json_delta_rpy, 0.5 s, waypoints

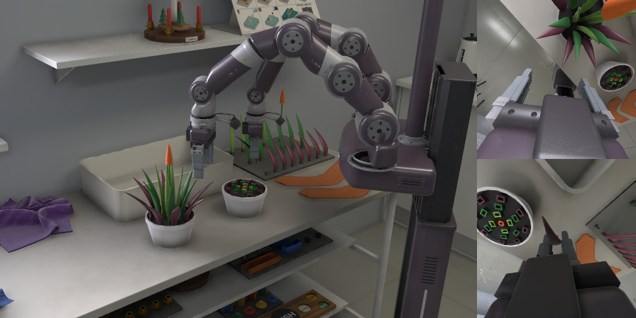R 453 -195 160, 2 -2 -100, 23 -97 3, 22. L 523 237 283, 0 0 -100, 0 -100 0, 94. Base. Camera 143 1649 922, 18 -90 -39, -98 -20 2

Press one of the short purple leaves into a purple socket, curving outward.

{"right": {"position": {"x": 11.2, "y": 122.4, "z": 26.5}, "rotation": {"roll": -0.1, "pitch": 0.1, "yaw": 39.7}, "grip": 0.00}, "left": {"position": {"x": -0.5, "y": -0.6, "z": 0.4}}, "base": {"forward": 0.9, "left": 0.1, "turn_left": 0.0}}
